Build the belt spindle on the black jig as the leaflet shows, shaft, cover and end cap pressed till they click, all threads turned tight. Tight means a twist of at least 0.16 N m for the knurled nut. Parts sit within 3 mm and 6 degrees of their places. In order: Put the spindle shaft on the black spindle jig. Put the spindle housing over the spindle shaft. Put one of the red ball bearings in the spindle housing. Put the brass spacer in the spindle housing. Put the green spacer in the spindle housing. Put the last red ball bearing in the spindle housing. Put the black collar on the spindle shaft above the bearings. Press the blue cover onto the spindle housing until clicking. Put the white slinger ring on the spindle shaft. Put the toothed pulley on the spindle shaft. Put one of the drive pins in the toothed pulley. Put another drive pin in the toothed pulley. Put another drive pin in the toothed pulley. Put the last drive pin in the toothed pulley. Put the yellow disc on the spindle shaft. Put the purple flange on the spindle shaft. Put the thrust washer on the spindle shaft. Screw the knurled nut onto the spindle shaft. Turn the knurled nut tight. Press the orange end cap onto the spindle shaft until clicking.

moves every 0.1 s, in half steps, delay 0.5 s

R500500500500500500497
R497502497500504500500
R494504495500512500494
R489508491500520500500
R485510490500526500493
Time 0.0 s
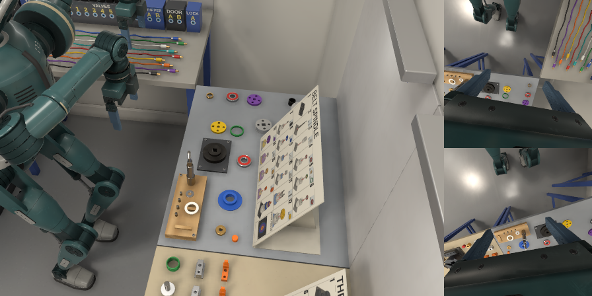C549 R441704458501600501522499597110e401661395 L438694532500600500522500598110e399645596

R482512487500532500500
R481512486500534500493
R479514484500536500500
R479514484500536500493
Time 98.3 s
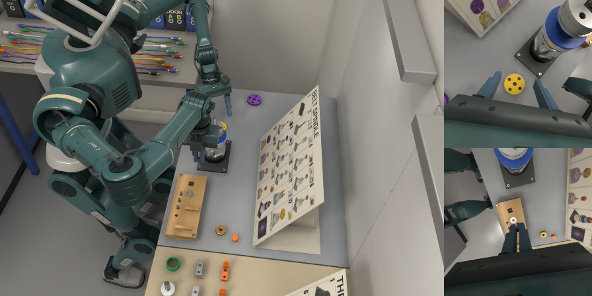C549 R492736448500600500599500487006e458673378 L505762510520586454408500461068e477694605

R517496544498500499500
R507518519
R500520503
hold
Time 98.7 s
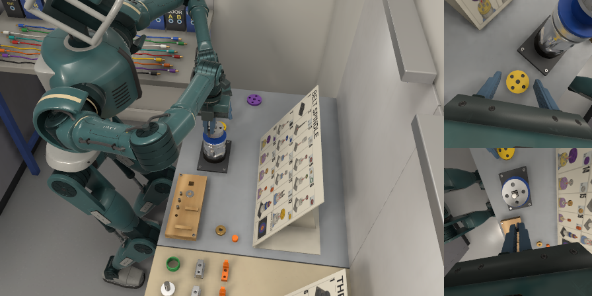C549 R498728468500600500599500487006e471666395 L505766511520586454408500461068e476697606

hold
hold
hold
hold
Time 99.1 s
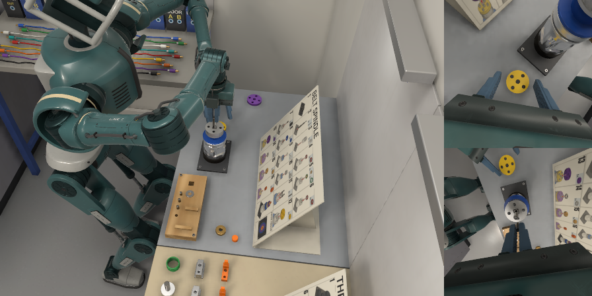C549 R500728476500600499599500487006e476665406 L505766511520586454408500461068e476697606

hold
R500510500
R502522501
R499528502
R499528502
R500524500
R500520500
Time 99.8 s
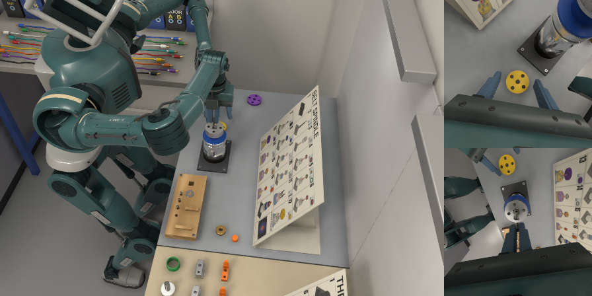C549 R500729476500600500599500487006e476666405 L505766511520586454408500461068e476697606

R500522500
R500524500
R500516500
hold
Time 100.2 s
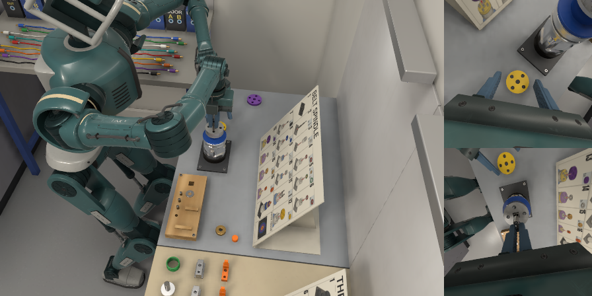C549 R500735477500600499599500487006e477668406 L505766511520586454408500461068e476697606

hold
R500500500500500500510
R500500500502500501509
hold
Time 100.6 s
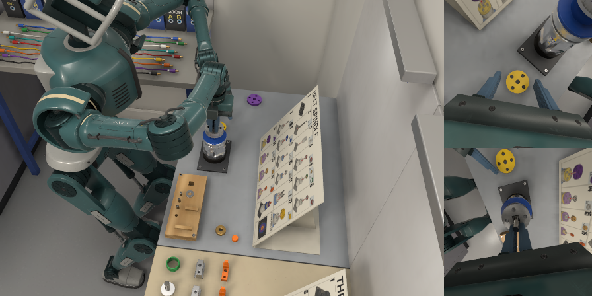C549 R500739477500600500599500487006e478671406 L505766511520586454408500461068e476697606

hold
R500490500
R500470500
R497460492
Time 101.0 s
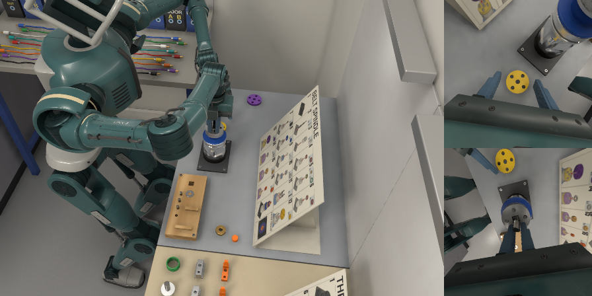C549 R500739477500600500599500487016e478671406 L505766511520586454408500461068e476697606

R487468475e480476477
R474494456e475488459
R463528439
R458550426
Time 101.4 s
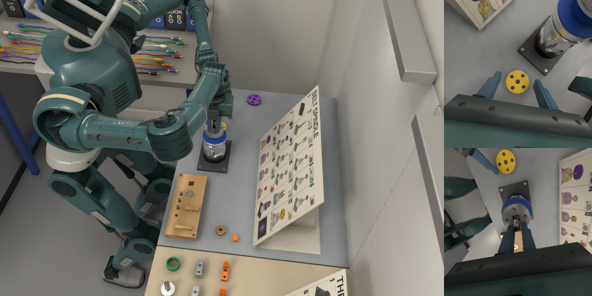C549 R500738477499600500599501487015e478671405 L505766511520586454408500461068e476697606

R455554424
R452550421
R453546420
R453544420
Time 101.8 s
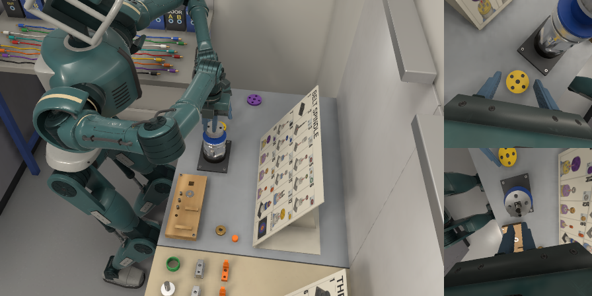C549 R497734470500600500599500487015e474667400 L505766511520586454408500461068e476697606

R452546421e430528434
R457544428e431528442
R460542433e431528451
R471540451
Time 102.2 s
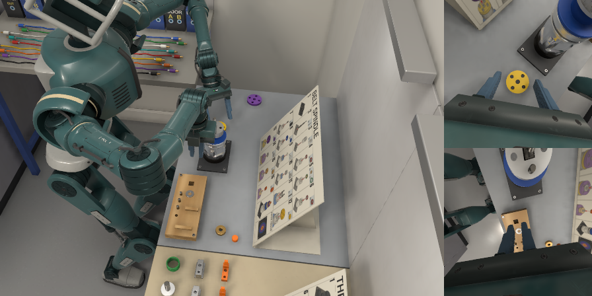C549 R487745453500600500599500487015e465673385 L505766511520586454408500461068e476697606

R486538477500498500500
R497526495
R500512497
hold
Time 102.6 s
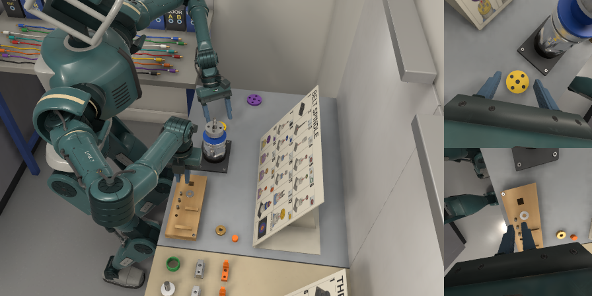C549 R478755436500600500599500487015e451680370 L505766511520586454408500461068e476697606

R500500500
hold
hold
hold
